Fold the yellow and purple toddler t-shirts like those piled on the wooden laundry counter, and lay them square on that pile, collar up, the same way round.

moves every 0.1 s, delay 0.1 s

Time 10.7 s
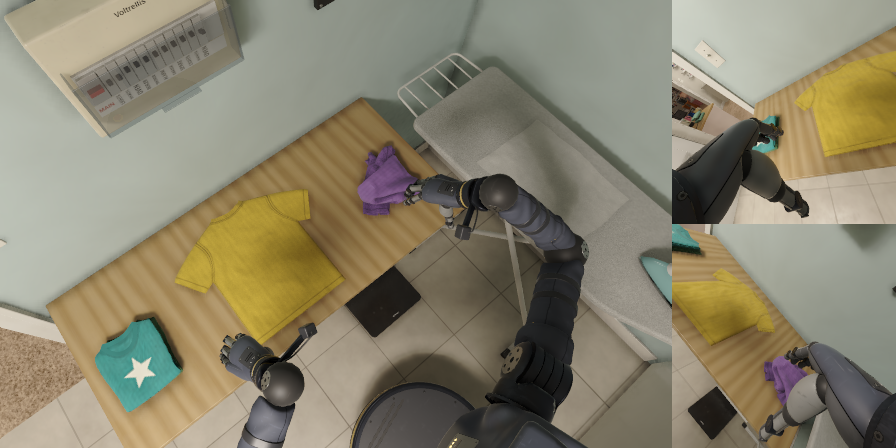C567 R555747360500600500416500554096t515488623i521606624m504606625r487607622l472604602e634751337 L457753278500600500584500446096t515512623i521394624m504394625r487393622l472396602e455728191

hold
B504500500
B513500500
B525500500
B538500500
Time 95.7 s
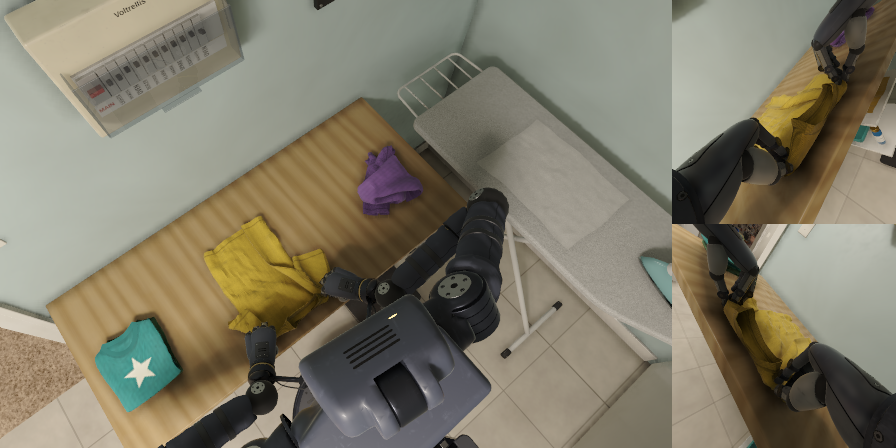C567 R495809326471595515410468529000t515541624i521553626m502549626r487547622l472549609e590743361 L456808296491595531510532406000t513460625i522450625m505448626r487453621l472451609e401747210

R504501495512500510500e502513491 L504501494513500510500e509512495
R504502496512500510500e502513490 L503501495513500510500
R504502496513500510500e502513490 L503502495513500510500
R504501495512500510500e500512490 L503501495512500510500
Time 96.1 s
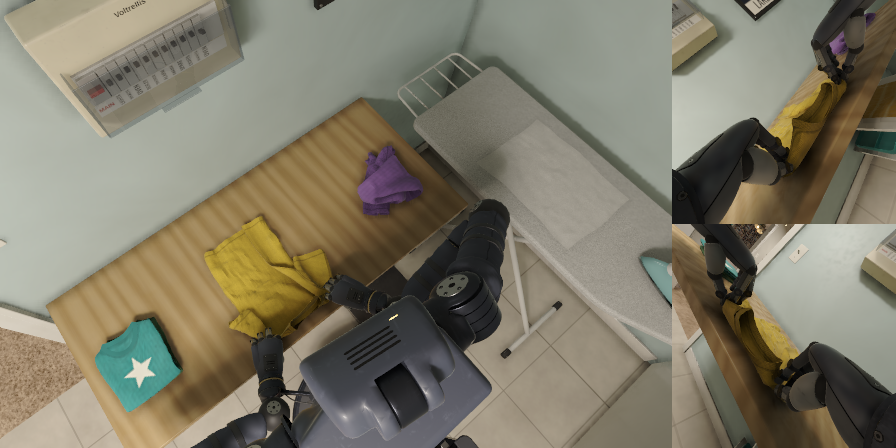C567 R496809325458585532416450522000t515541624i521553626m502549626r487547622l472549609e591749357 L457808294478585548504550414000t513460625i522450625m505448626r487453621l472451609e405752207

R503500497507500507500t504531484 L503501497507500506500
hold
R500501501501500500500
hold
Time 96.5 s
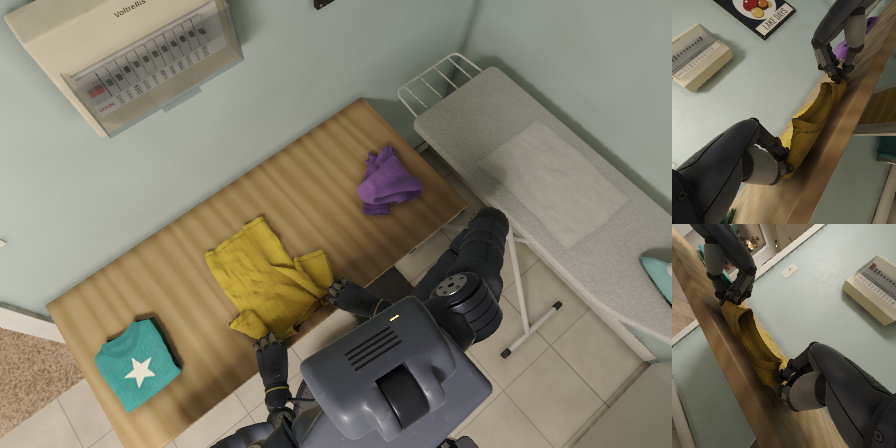C567 R497808324450576541422440516000t515541624i521553626m502549626r487547622l472549609e591752354 L458809293470576557499560420000t513460625i522450625m505448626r487453621l472451609e408755207

hold
R500498499 L500498499t506465482i497520490
R501497499t503519491i499490495m502497497r499507501l498506501 L501497499t505477489i498510495m500503497r499493501l498494502
R501497499t501496499i500508499m502513500r499516501l498516501 L501497498t503502498i500490500m499489500r499483501l498483502
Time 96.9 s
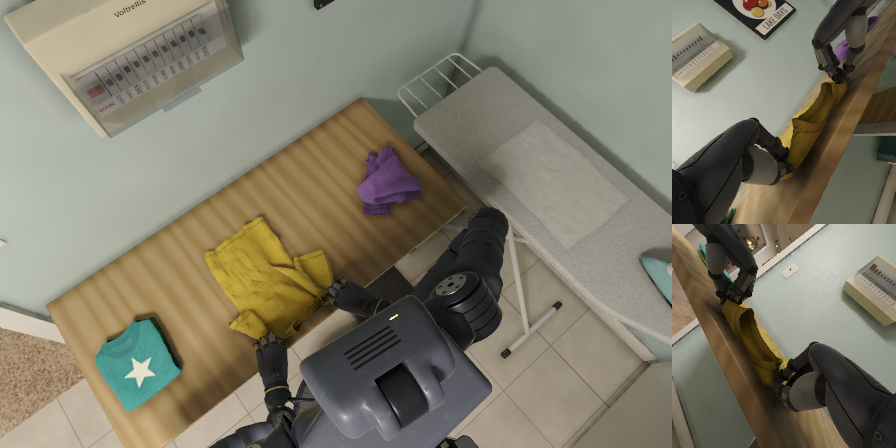C567 R497808324450576542422440515000t515541624i521553626m502549626r487547622l472549609e591752354 L458808293470576557499560420000t513460625i522450625m505448626r487453621l472451609e408755207

R502497498t500479501i500518500m501521500r499524500l499523501 L502497497t502521500i500479501m499478500r499476500l500476501
R503497496t500474501i500520499m501521500r500518500l502522499 L503497496t503525501i500476500m500479500r500483500
R504497495t499479501i500516500m501513499r502508499l502514499 L503497495t501521501i500482500r502491499
R505497495t500492500m501508499r501507499l501507499 L504497494t500508500i500492499m500495500r501493500l502493499
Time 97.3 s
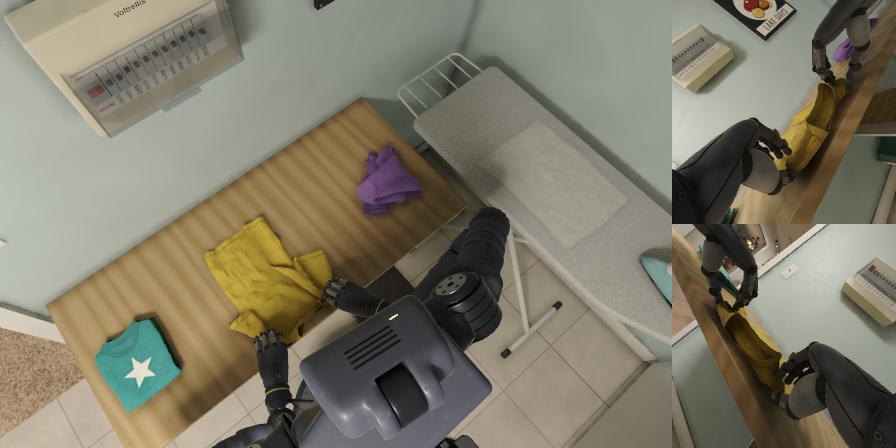C567 R498807323450576542422440515027t515526624i521568626m503567626r486569622l471571610e592752354 L459807292470576557499560420029t515474625i521432626m504429626r486431622l471429611e408755206

R506497495i500502500 L504497493
R508497495 L504497492t500499500r500496500l501497499
R509496495 L503496491
R509494496 L502494490i500501500
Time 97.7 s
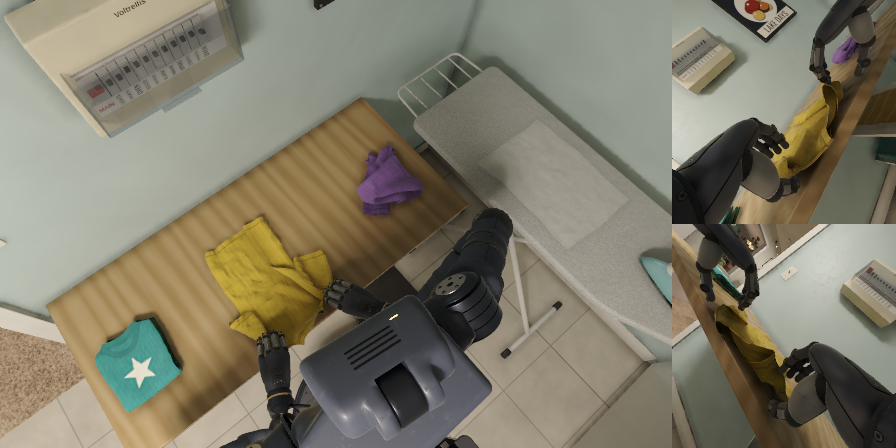C567 R500806321450576542421440515042t515518624i521576625m504575625r487576621l472578609e594752353 L460806289470576557499560420043t515482625i521424625m504424625r487424622l473422610e408755204

R508491497499500500500 L501491490
R505490501495498498500 L497490494497503496500
R500490504491496495500 L493491499494506492500
R497491509489495494500 L489491503492507491500
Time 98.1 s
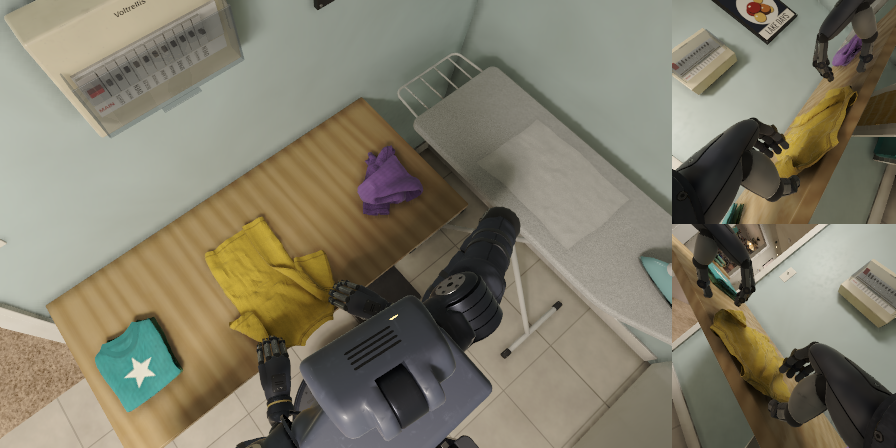C567 R504802320450578539421441516042t515518624i521576625m504575625r487576621l472578609e597748353 L460802286473578556499558419042t515482625i521425625m504424625r488424622l473422609e407751200

R496491512488495495500 L486490504492508490500
R495490514488495495500 L484490504492508490500
R495490515489496494500 L483490503492507491500
R493490517490496493500e503474510 L481490504491507492500
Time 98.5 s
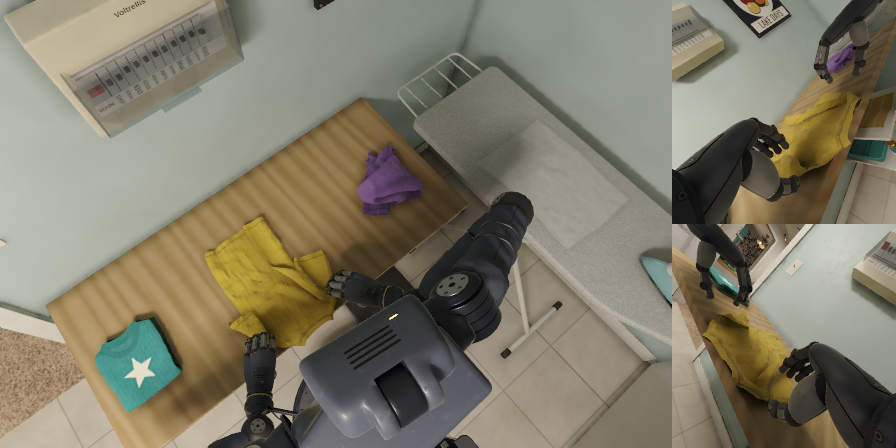C567 R502799324455587521415451519042t515518624i521576625m504575625r487576621l472578609e601737358 L455799287491587549497548413042t515482625i521425625m504424625r488424622l473422609e400737196

R492490520491497492500e500474511 L479491505490508494500
R490489526494498490500 L476491507490508498500
R488490531496498488500 L474491508489508501500
R487491533497498489500 L472492509489508501500e490470510
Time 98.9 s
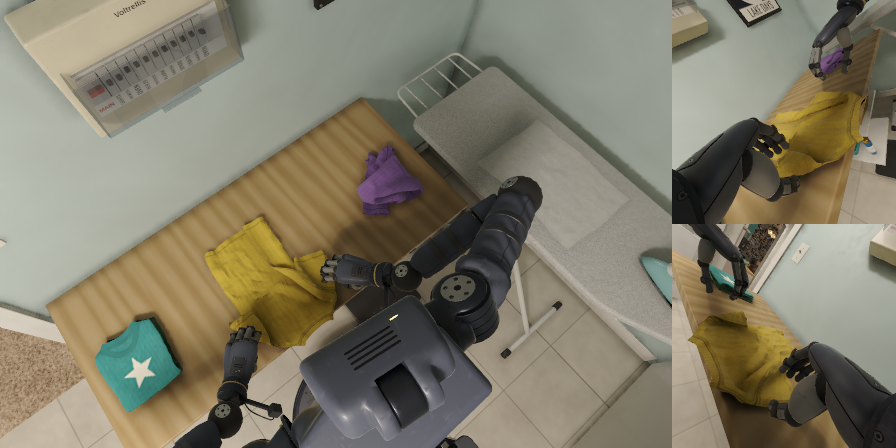C567 R499795332466594508409465521042t515518624i521576625m504575625r487576621l472578609e602726362 L447795288502593536490536407042t515482625i521425625m504424625r488424622l473422609e397724192

R487492532498499490500 L470492509489508501500e490468514
R488493532498499491500 L468492510490508502500e490466517
R488493531498499491500 L467492511490508501500
R490494525498500493500 L471492510492506501500e493465523
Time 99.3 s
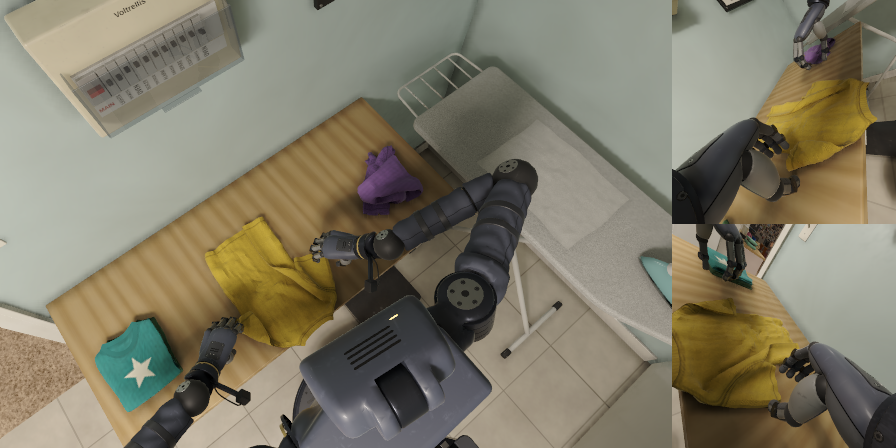C567 R494791346480598504404480519042t515518624i521576625m504575625r487576621l472578609e596717367 L434792292504598521478521405042t515482625i521425625m504424625r488424622l473422609e393710197

R495497513 L483494506e498483511
hold
hold
R501499499
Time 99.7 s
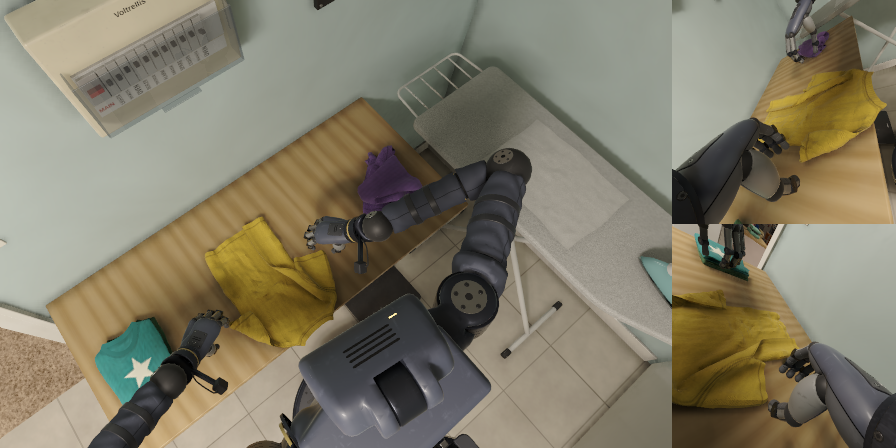C567 R491790353486599502403486519042t515518624i521576625m504575625r487576621l472578609e592713370 L426790294504599513472514405042t515482625i521425625m504424625r488424622l473422609e391701204

hold
hold
R500501501 L499501501
hold
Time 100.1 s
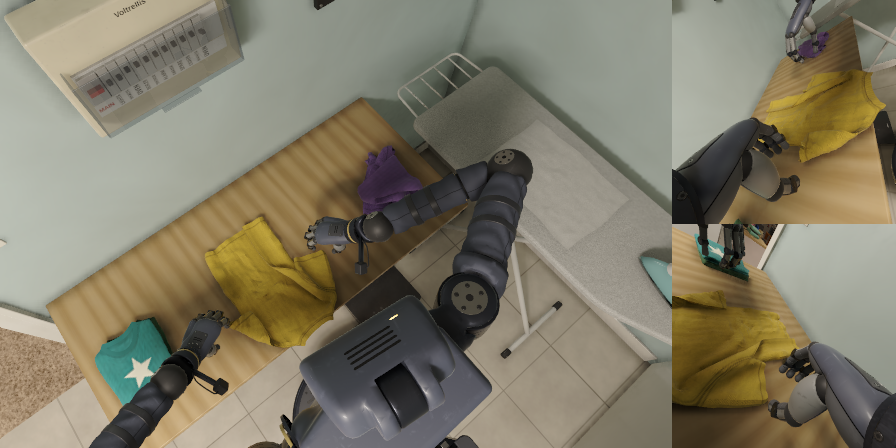C567 R492790353486599502403486519042t515518624i521576625m504575625r487576621l472578609e592713370 L427790294504599513473514405042t515482625i521425625m504424625r488424622l473422609e391701204

hold
hold
Re503505498
Re506513495
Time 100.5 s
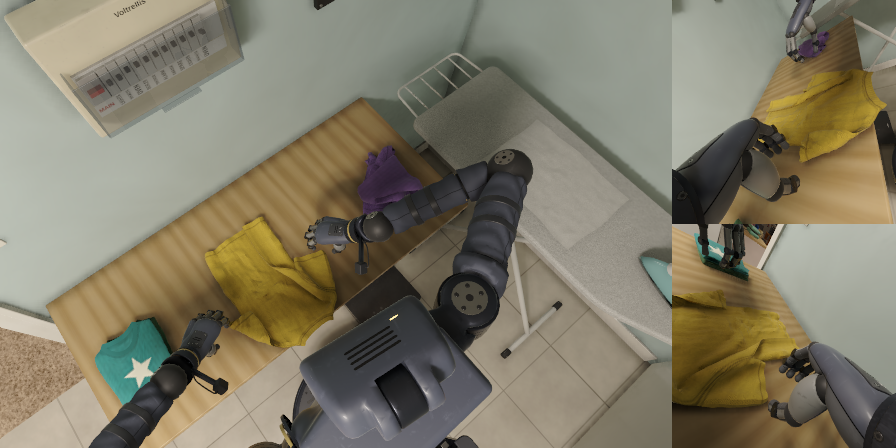C567 R492790353486599502403486519042t515518624i521576625m504575625r487576621l472578609e592713370 L426790294504599514473514405042t515482625i521425625m504424625r488424622l473422609e391701204

R500501500e507516494
Re507516494
Re507514494 L500500500
Re507515493
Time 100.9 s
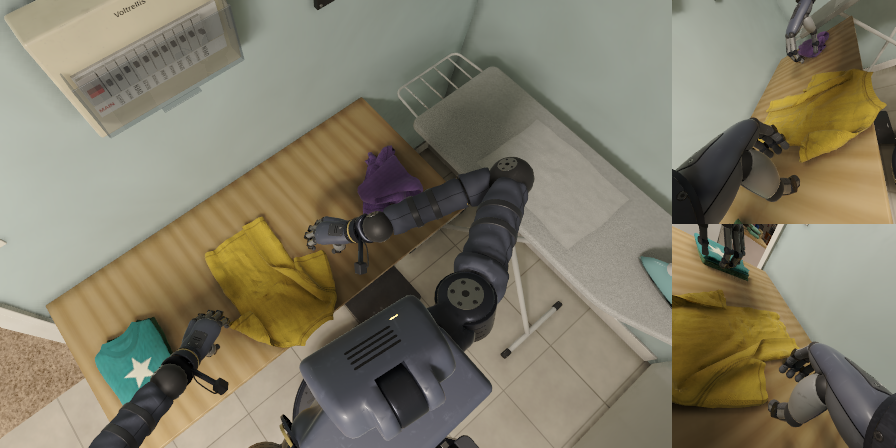C567 R491790353486599502403486519042t515518624i521576625m504575625r487576621l472578609e595719368 L426790294504599514473514405042t515482625i521425625m504424625r488424622l473422609e391701204

Re507517492
Re506517492
Re506516492
Re505515492
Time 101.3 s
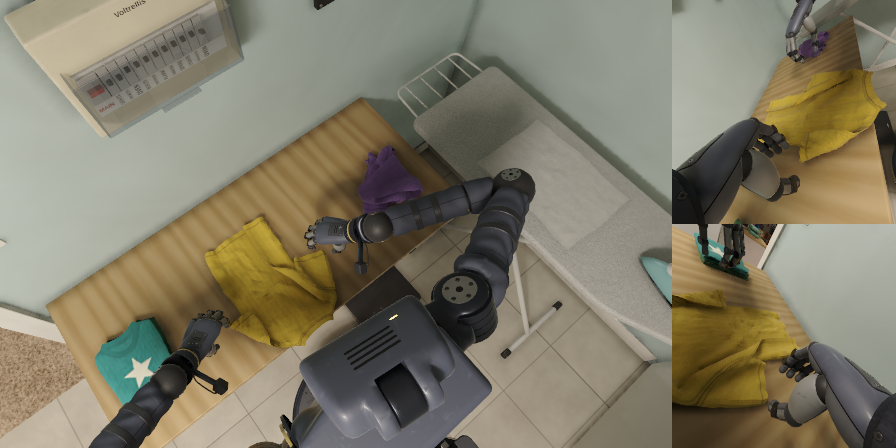C567 R492790353487599502403486519042t515518624i521576625m504575625r487576621l472578609e598726364 L426790294504599514473514405042t515482625i521425625m504424625r488424622l473422609e391701204

Re505515492
Re504517491
Re504518490
Re504518489
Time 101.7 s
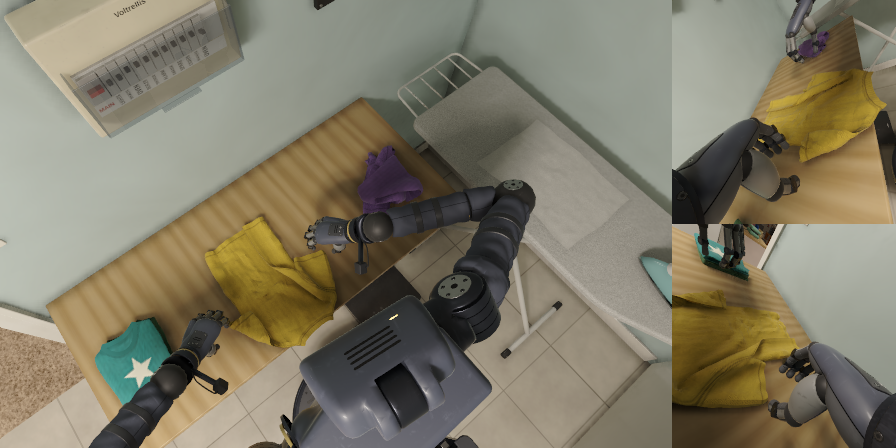C567 R491790353486599502403486519042t515518624i521576625m504575625r487576621l472578609e600732361 L426790294504599514473514405042t515482625i521425625m504424625r488424622l473422609e391701204

R500500500501499500500e503517489
R500500502501494499500e501508495
R499501504500488499500
R498501506500486499500
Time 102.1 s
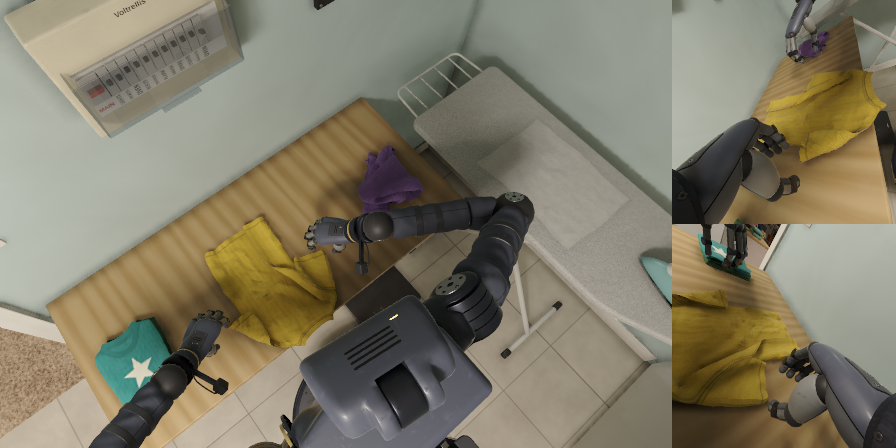C567 R492790353487599502402487515042t515518624i521576625m504575625r487576621l472578609e601738357 L426790294504599513473514405042t515482625i521425625m504424625r488424622l473422609e391701204

R498502505500485499500
R499502504501485499500
R499503504501485499500
R499504504500484498500
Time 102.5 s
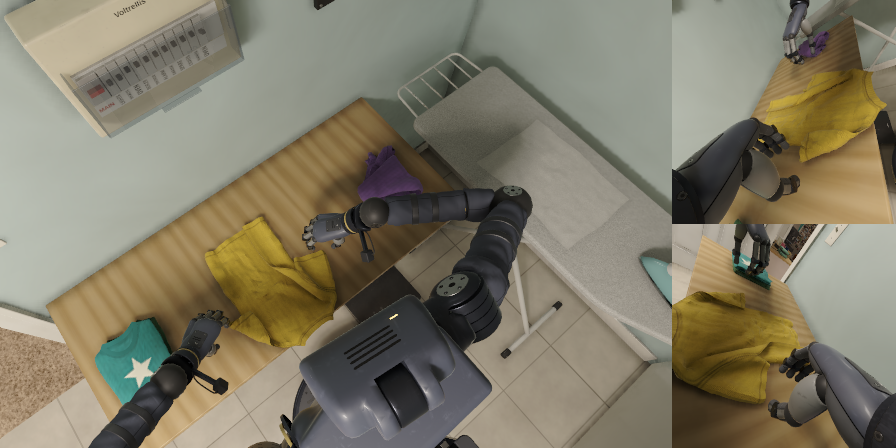C567 R491791355488599500401488494042t515518624i521576625m504575625r487576621l472578609e599735360 L426790294504599513473514405042t515482625i521425625m504424625r488424622l473422609e391701204

R499505504500484498500
R499506504501485499500
R499506503501485499500
R499507502500484499500
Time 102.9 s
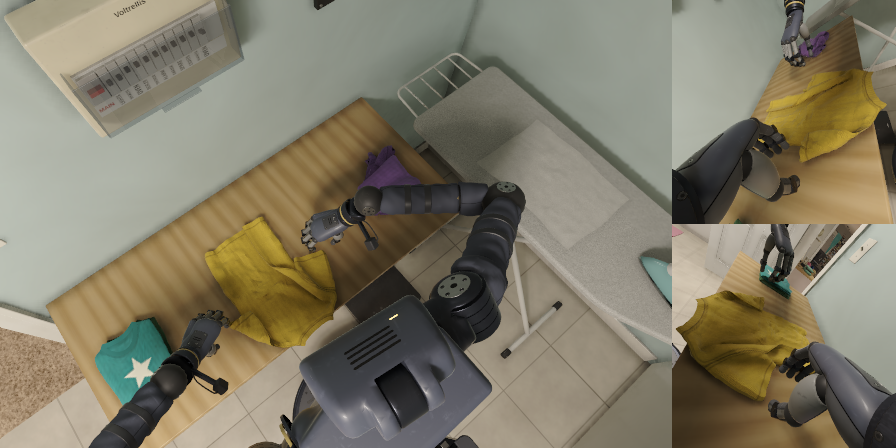C567 R491793357491600498405491471042t515518624i521576625m504575625r487576621l472578609e595735362 L426790294504599513473514405042t515482625i521425625m504424625r488424622l473422609e391701204

R499507502500484499500
R499508502501485499500
R499509502501485499500
R500510501500485498500
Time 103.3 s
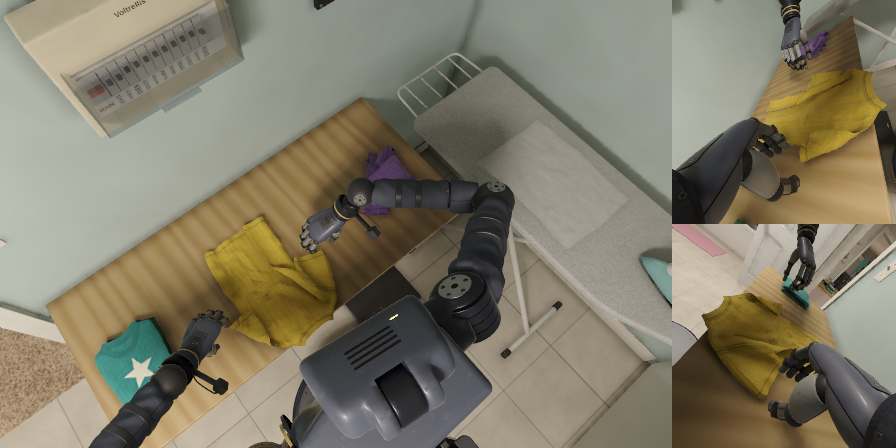C567 R490796358493600497414492450042t515518624i521576625m504575625r487576621l472578609e590738363 L426790294504599514473514405042t515482625i521425625m504424625r488424622l473422609e391701204

R500510501500485498500
R500511501501485499500
R499512501501485499500
R499517500501485498500
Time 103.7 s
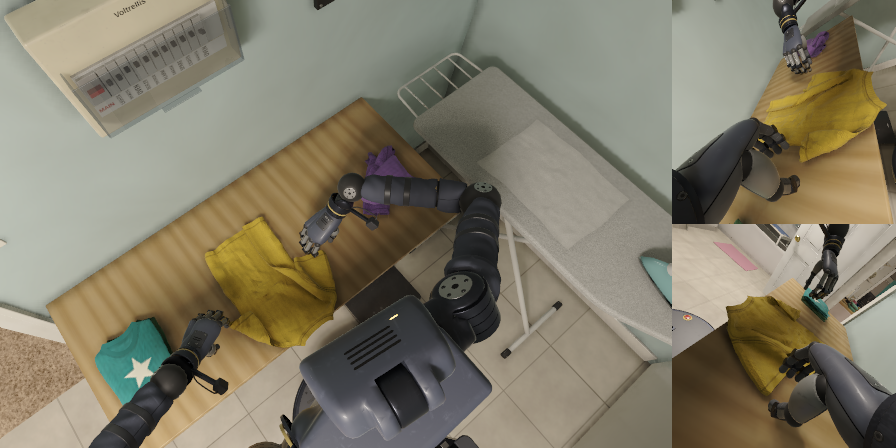C567 R490801358495600496427494431042t515518624i521576625m504575625r487576621l472578609e584741364 L426790294504599514473514405042t515482625i521425625m504424625r488424622l473422609e391701204

R500522500501485498500
R500519500501490499500
R500511500
R501506500
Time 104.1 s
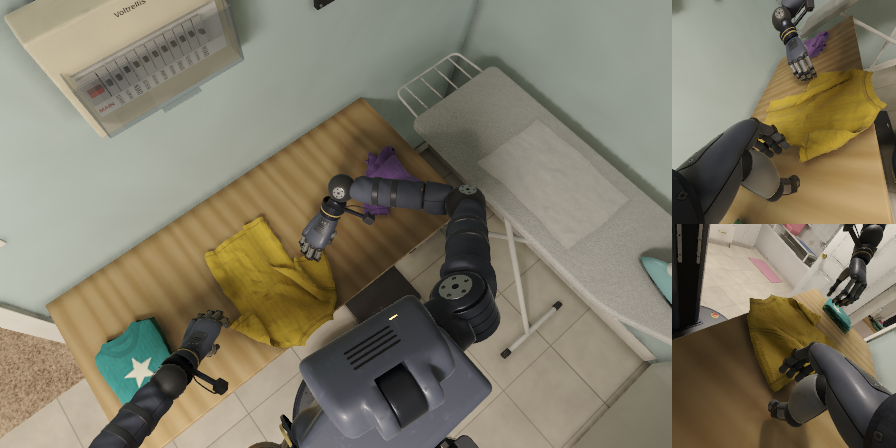C567 R490809358498600497442496418042t515518624i521576625m504575625r487576621l472578609e576745365 L426790294504599513473514405042t515482625i521425625m504424625r488424622l473422609e391701204

R501504500
R500505500
R500505500
R500503500
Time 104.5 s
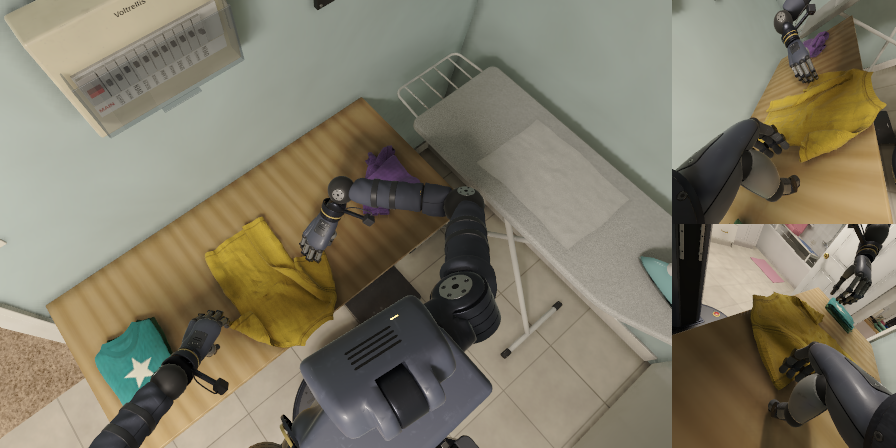C567 R490811358498600497443496418042t515518624i521576625m504575625r487576621l472578609e576746364 L426790294504599514473514405042t515482625i521425625m504424625r488424622l473422609e391701204

hold
hold
R499502498t500505500i500496500m500496500r500495500l501496500
R498502497
R497503496i500496500l500496500
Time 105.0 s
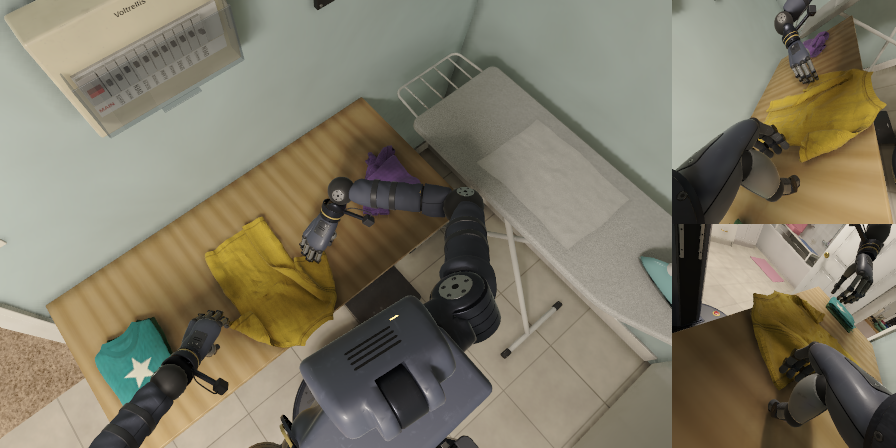C567 R490812358498600497443497418042t515518624i521575625m504575625r487575621l472577609e576746364 L426790294504599514473514405042t515482625i521425625m504424625r488424622l473422609e391701204

R497503496t500505500i500496500m500496500r500496500l500496500
R497503496i500496500m500496501r500496500l500496500
R498503496t500505500i500496500m500496501r500496500l500495500
R498503495t500506500i500496500m500496500r500496500l500495500e499499501
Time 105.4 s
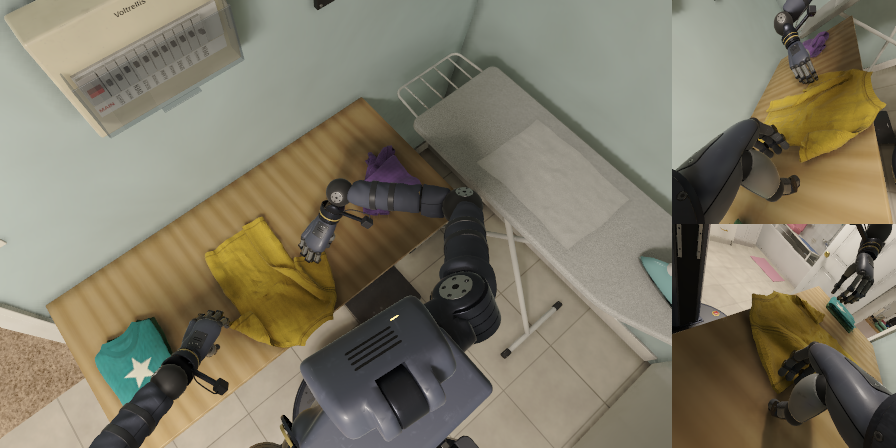C567 R489812357499600498442497418035t515519625i521569625m504569625r487569621l473571609e575747364 L427790294504599514472514405042t515482625i521425625m504424625r488424622l473422609e391701204

R498503495t500506500i500496500m500495500r500496500l500495500
R497503496t500507500i500496500m500495500r500496500l500494500
R497504495t500507499i500496500m500496500r500496500l500494500
R498504495t500508499i500496500m500495500r500496500l500494500
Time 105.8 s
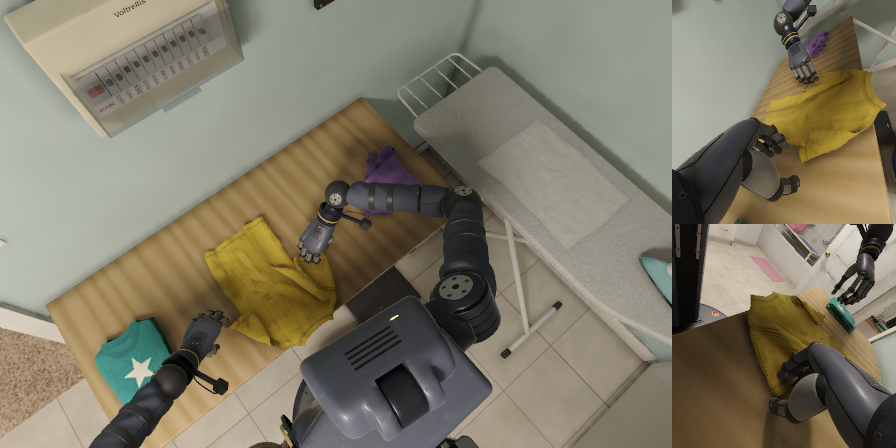C567 R488812356498600498443497418027t515522625i521564625m504563625r487564621l472565610e575746364 L426790294504599514473514405042t515482625i521425625m504424625r488424622l473422609e391701204

R498504496t500508499i500496500m500496500r500496500l500494500
R499503497i500496501m500496501r500496500l500494500
Rt500506500i500497501m500496501r500496500l500494500
R500503499t500506500i500496500m500496500r500495500l500494500
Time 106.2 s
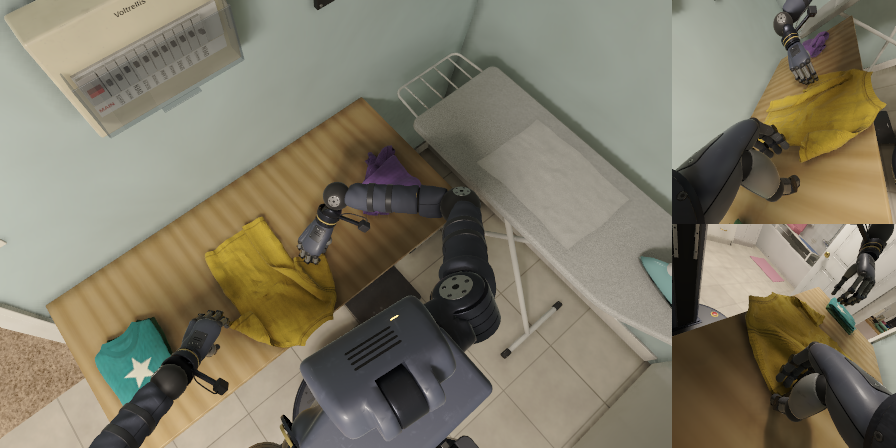C567 R487812355498600497443497418015t515527624i521558625m504557625r487559621l472557610e574747364 L426790294504599514473514405042t515482625i521425625m504424625r488424622l473422609e391701204

Rt500505500i500495500m500495500r500495500l501494500
Rt500506500i500495500m500495500r500495500
Rt500506500i500495500m500495500r500495500
Rt500506500i500494499m500495500r500495500
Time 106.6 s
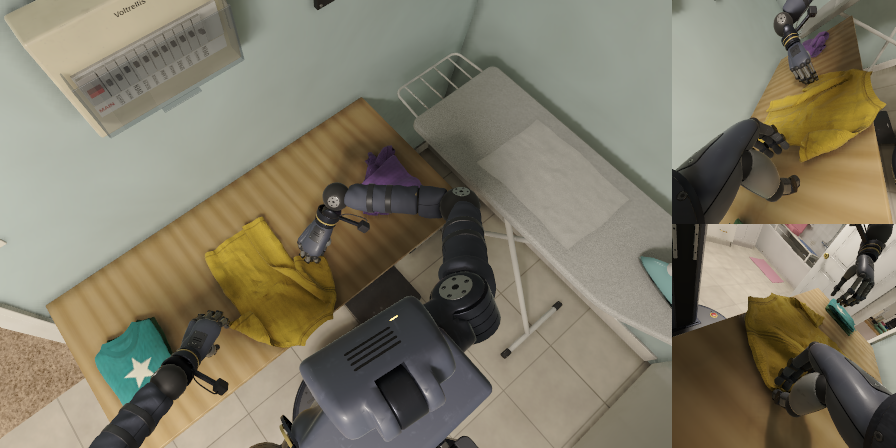C567 R487812354498600497443496418003t515534624i521553626m504551625r487553621l472550610e574747364 L426790294504599514473514405042t515482625i521425625m504424625r488424622l473422609e391701204

Rt500506500r500495500
Rt500507500
Rt500512496i499493497m500497498
R501502500t502525490i498486494m500493496 L499500503500501500500
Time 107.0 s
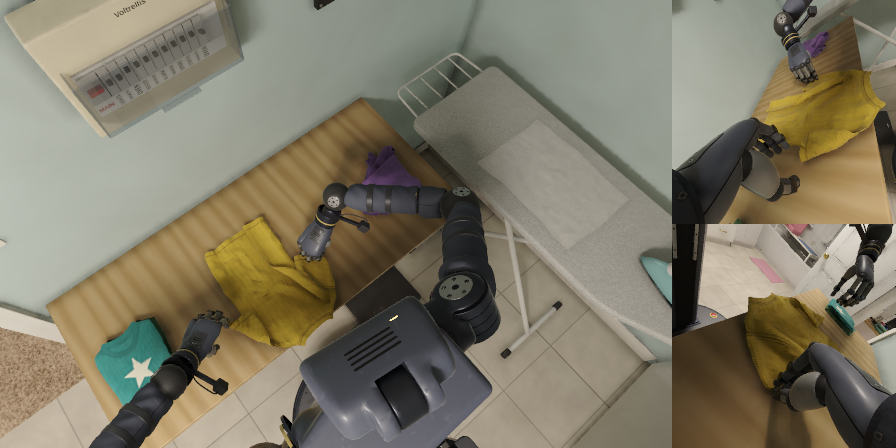C567 R487812354498600497443496418000t515536626i521550626m504549626r487547622l473549610e574747364 L426790294504599514473514405042t515482625i521425625m504424625r488424622l473422609e391701204

R500493498t504536482i498480490m501489494 L494499509499504500500
R498483496t505538481i499480490 L489497515498506501500e497479529
R496480496501500500500 L488496515499505501500e498482523
R497483495502500499500 L491497512499504501500e499491516
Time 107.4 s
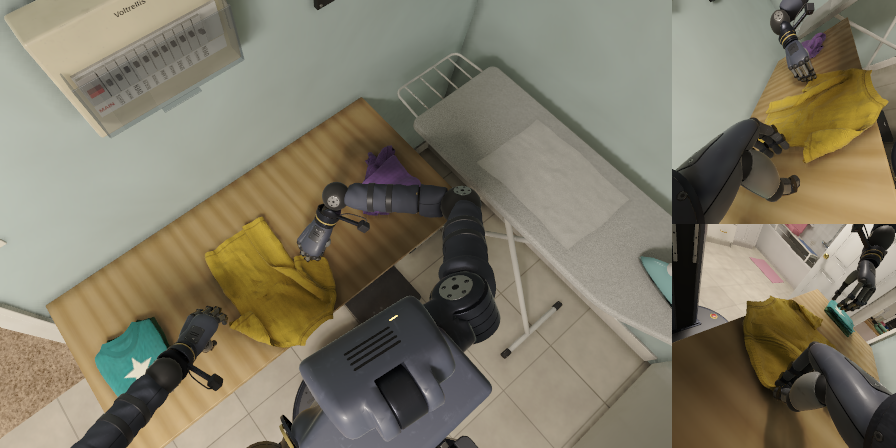C567 R486808353498600497443497418000t515538625i520550625m504547625r487547621l473549610e574746365 L424789297504599512468513406042t515482625i521425625m504424625r488424622l473422609e390696211

R497485494 L491497510499504501500e499496510
R496484492502501498500 L490498512499505500500
R495480491504501497500 L489498517499506500500
R494478489505501497500 L488499519499508500500
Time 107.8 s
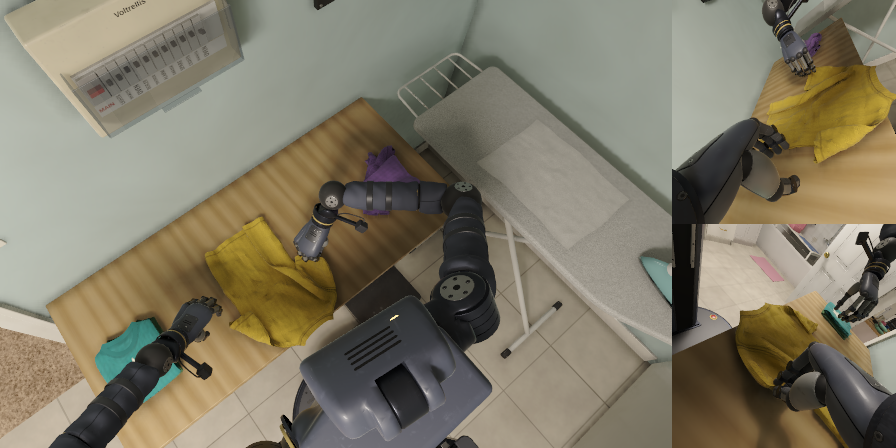C567 R485801351500600500442500418000t516538625i522550626m504546625r487547621l473549610e574743366 L420788303504599510462511408042t515482625i521425625m504424625r488424622l473422609e390695216

R493478487505501496500 L487499520499508501500
R492481483505501495500 L487499520499508501500
R489487480506501496500 L488499520499508501500
R488492478506501496500 L488499519499508501500
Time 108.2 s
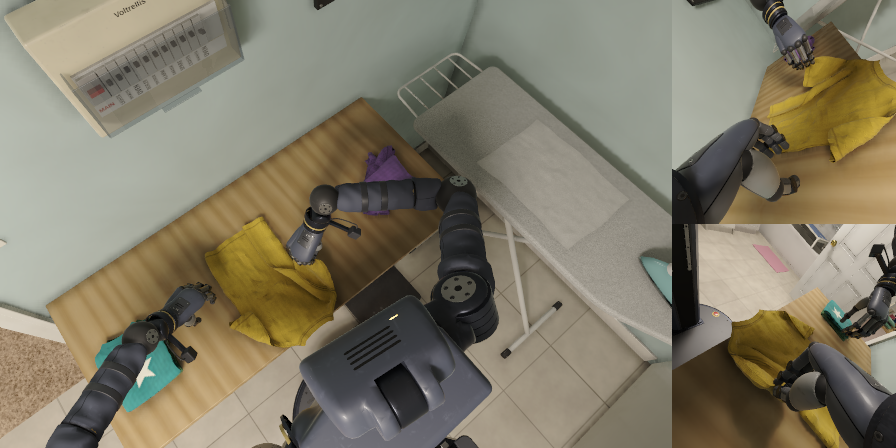C567 R482792345506600508441510420000t516539625i522550626m504546625r487547621l473549610e569740369 L414788311504600508451509413042t515482625i521425625m504424625r488424622l473422609e389703219

R487494476505500496500 L488499519499508501500
R487496476505500496500 L489501520499507501500
R487498476505501496500 L490502521499506501500
R486501477506502496500 L491503522500506501500e503506525
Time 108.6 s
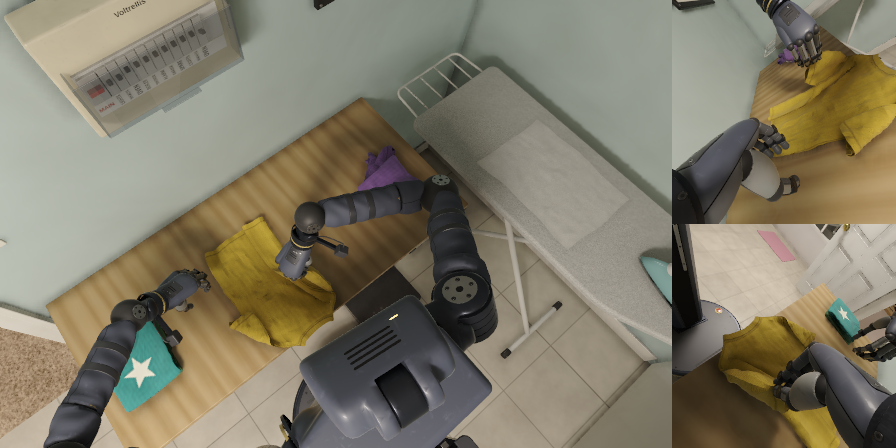C567 R477789336512598516442520421000t516539625i522550626m504546625r487547621l473549610e559741369 L409788319504600505441507419042t515482625i521425625m504424625r488424622l473422609e389708228

R487506477506502496500 L493505522500506500500
R487511478505501496500 L495506522500505500500
R489516480505501496500 L496508521499505501500
R489517483505502496500e474508494 L496509522499505501500
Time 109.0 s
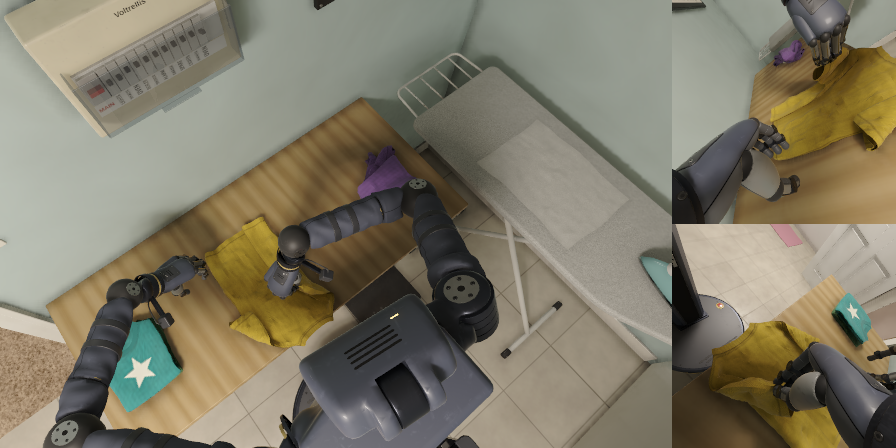C567 R472792326519595524441530425000t516539625i522550626m504546625r487547621l473549610e546742367 L406790329504600504434506425042t515482625i521425625m504424625r488424622l473422609e391712239

R489518483504502496500 L498510522500504501500e508510525
R489518484504502496500 L499510521500504501500e509509526
R490519484504502497500 L499509521500505501500e511509527
R492521485504501497500 L500512520499505501500
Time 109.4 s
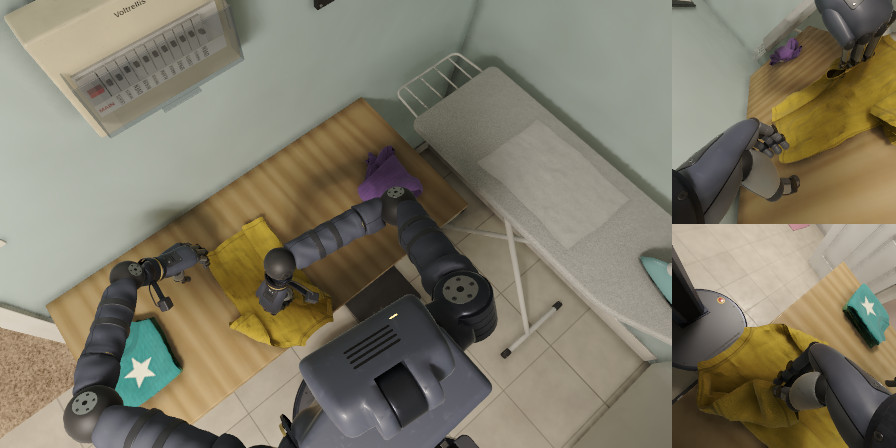C567 R467799319525592530441539429000t516539625i522551626m504546625r487547621l473549610e535745363 L405794338503600503429505430042t515482625i521425625m504424625r488424622l473422609e394716250

R491521487504501497500 L500512521500504501500
R494518491503502498500 L501510516500503501500
R497509495 L501505507
hold
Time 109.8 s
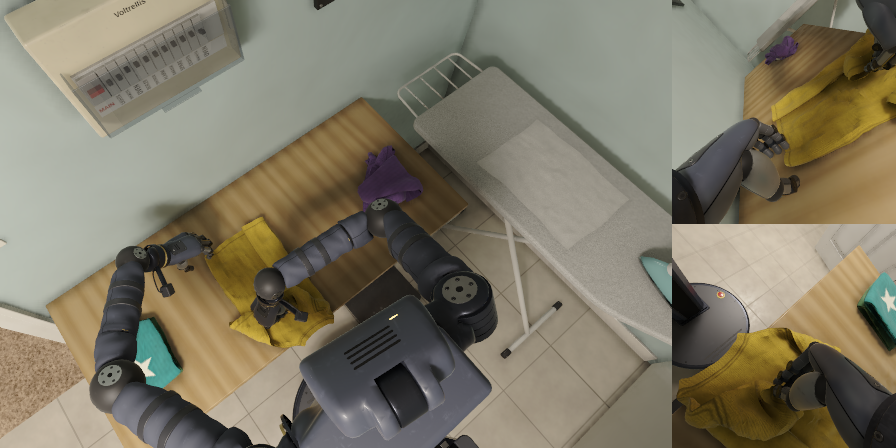C567 R464808314530589534442545433000t516539625i522551626m504546625r487547621l473549610e528750357 L405799346503600502425504434042t515482625i521425625m504424625r488424622l473422609e400722261

L500499499500500500500
R501499500
hold
hold
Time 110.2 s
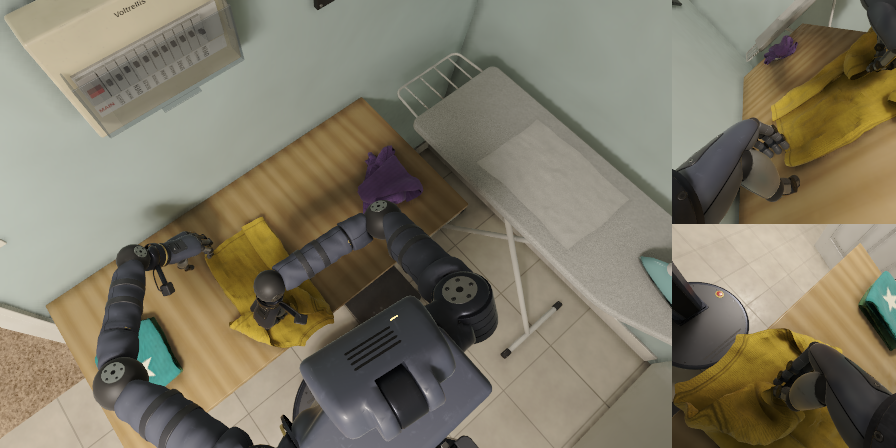C567 R464808313530589534441545433000t516539625i522551626m504546625r487547621l473549610e528750357 L405799347502600502424503435042t515482625i521425625m504424625r488424622l473422609e400722262

R499501503
R499501506
R499501507
R499502506
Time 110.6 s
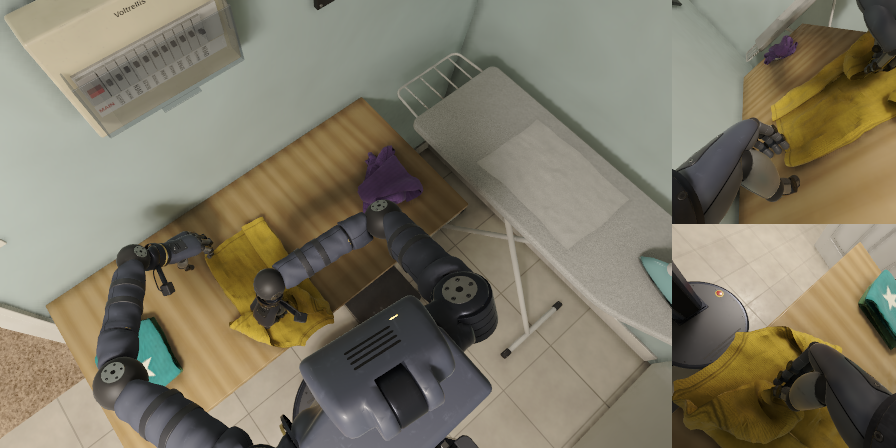C567 R463808315530589534441545433000t516539625i522551626m504546625r487547621l473549610e528750357 L405799347502600502424503435042t515482625i521425625m504424625r488424622l473422609e400722262

R500501504
hold
hold
hold
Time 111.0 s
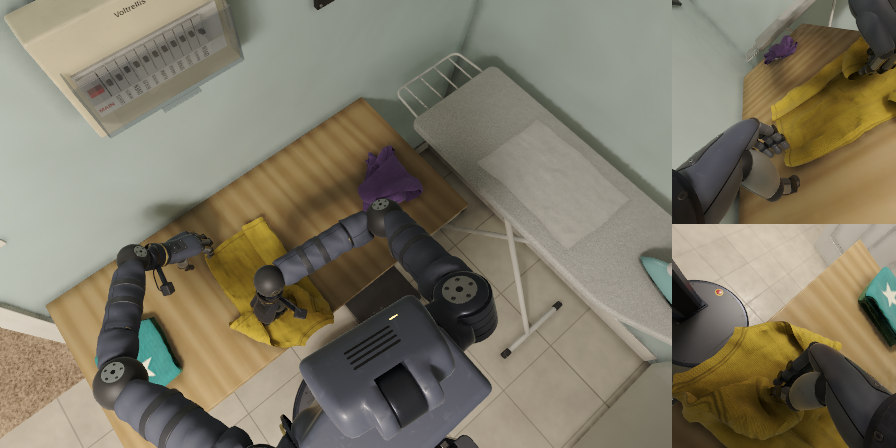C567 R463809316530589534441545433000t516539625i522551626m504546625r487547621l473549610e529750358 L405799347502600502424503435042t515482625i521425625m504424625r488424622l473422609e400722262

hold
hold
R500500499
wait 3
R500499500t503530485i497482491m501495496r500503501l499502500
Rt501511494i499498498m500508500r500508500l497510501
R499497499t499489500i499517501m500522501r498525502l499523500
R499496499t499479500i499520500m500525501r499524500l500523500
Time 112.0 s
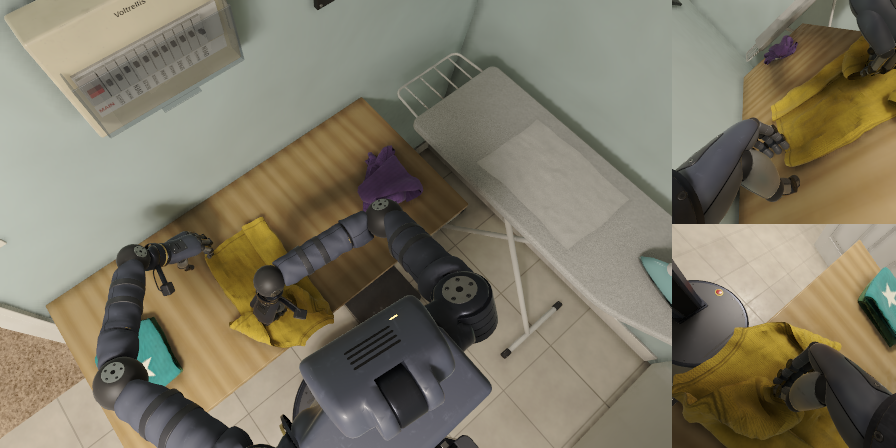C567 R463809316530589534441545433000t516540623i522553626m504551625r487552622l471555610e529750358 L405799347502600502424503435042t515482625i521425625m504424625r488424622l473422609e400722262

R498496498t499475501i499519499m500520500r501517500l501513499
R498496498t500486501i500512499r502507499l501508499
R497495498t500496500i500505500r501503499
R497495497
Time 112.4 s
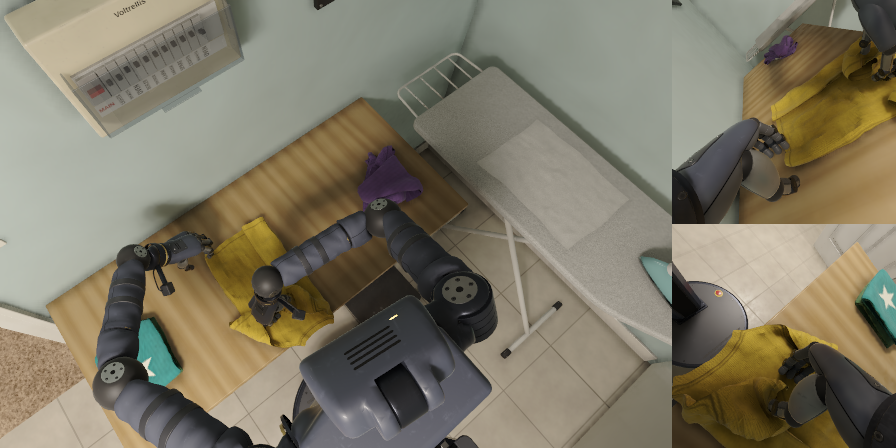C567 R462807315530589534441545433041t515518624i521574625m504574625r487574622l472575609e528749357 L405799347502600502424503435042t515482625i521425625m504424625r488424622l473422609e400722262

R497493497
R497491498
R498487499
R500485499499500501500
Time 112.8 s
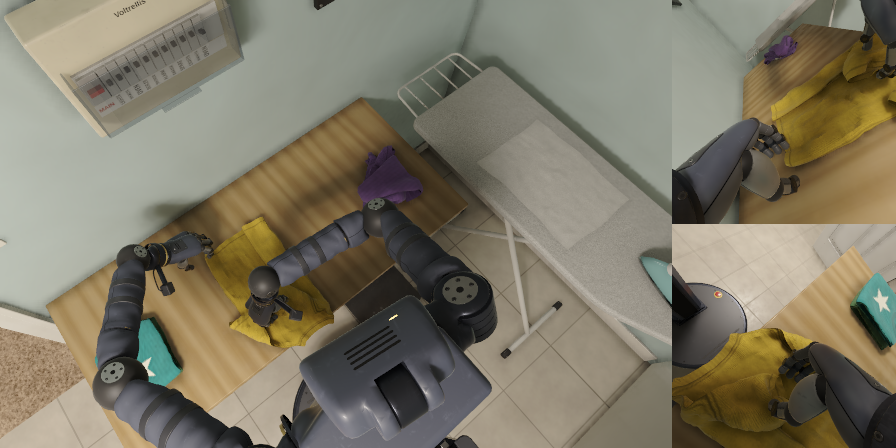C567 R461803314530589534441545433041t515519624i521575626m504575625r487575621l472577609e526748357 L405799347502600502424503435042t515482625i521425625m504424625r488424622l473422609e400722262

R499485501495501504500
R499487503491502508500
R499488504489502511500
R498489504489502511500
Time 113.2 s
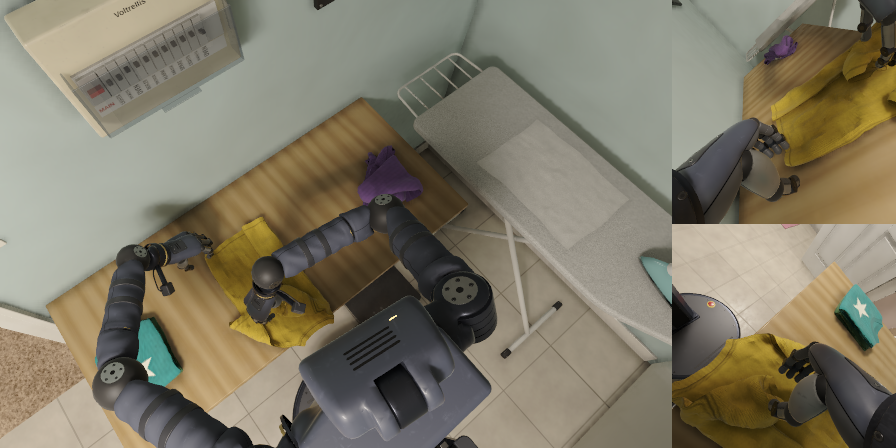C567 R460797315523594525437534430041t515519624i521575626m504575625r487575621l472577609e529747360 L405799347503600502424503435042t515482625i521425625m504424625r488424622l473422609e400722262

R498491503488503511500
R498492503488503511500 L500500500
R498494503488502511500
R498495503489502511500
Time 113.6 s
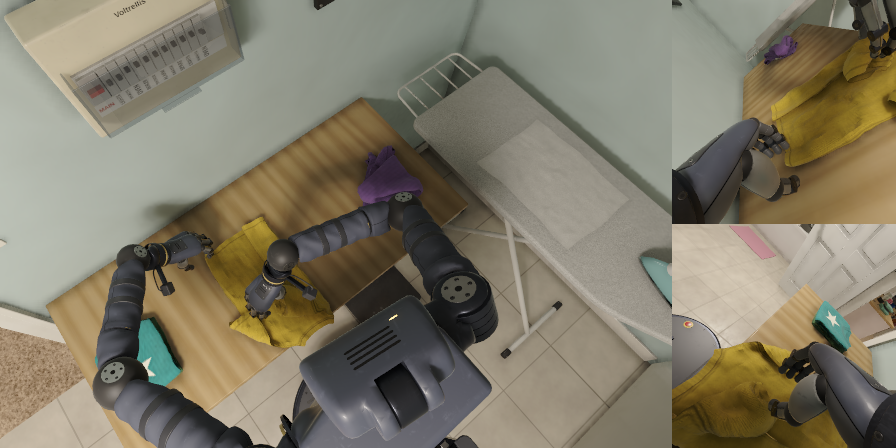C567 R458793315507599508430510429041t515519624i521575626m504575625r487575621l472577609e541750362 L405799347502600502424503435042t515482625i521425625m504424625r488424622l473422609e400722262

R499497502489503511500
R499499502489503511500
R499500501489502512500
R498501501489502512500
